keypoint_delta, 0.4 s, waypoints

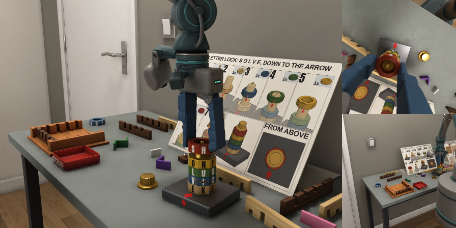R 41 222 681, 0 100 -1, -73 1 68, 53. Base. Camera 340, 0 24 97, 100 0 0

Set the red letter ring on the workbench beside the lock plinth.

R500476500494501506507501494 B500500500
